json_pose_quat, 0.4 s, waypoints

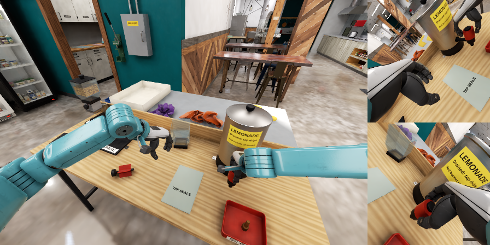R 508 -101 935, 0 0 -100, 100 -2 0, 45, tips 15 17 124, 24 77 125, 6 76 125. L 488 182 1009, 0 1 -100, -90 43 0, 40, tips 15 -19 124, 24 -74 125, 7 -74 125. Base. Camera 144 19 1410, 80 18 -58, 22 -98 0
{"right": {"position": [0.508, -0.101, 0.935], "rotation": [0.000, 0.715, 0.699, -0.001], "gripper": 0.045, "thumb": [0.015, 0.017, 0.124], "index": [0.024, 0.077, 0.125], "middle": [0.006, 0.076, 0.125]}, "left": {"position": [0.488, 0.182, 1.009], "rotation": [0.002, -0.535, 0.845, 0.002], "gripper": 0.040, "thumb": [0.015, -0.019, 0.124], "index": [0.024, -0.074, 0.125], "middle": [0.007, -0.074, 0.125]}, "base": [0.000, 0.000, 0.000]}

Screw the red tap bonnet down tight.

{"right": {"position": [0.506, -0.101, 0.934], "rotation": [-0.006, 0.404, 0.915, -0.002], "thumb": [0.014, 0.017, 0.124]}, "left": {"rotation": [0.003, -0.535, 0.845, 0.002], "middle": [0.007, -0.075, 0.125]}}
